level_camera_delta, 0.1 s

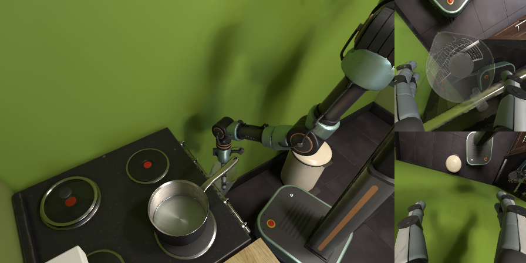R 578 309 1112, 0 100 0, -65 0 -76, 126, tips 0 -75 146, 12 74 147, -12 74 147. L 109 999 668, 4 99 -16, -2 -16 -99, 126, tips 0 84 140, 12 -83 141, -12 -83 141. Camera 1763, 0 74 67, 100 0 0

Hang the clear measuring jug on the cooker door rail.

R500500500500500500500 L503479505t500500500i500500500m500500500
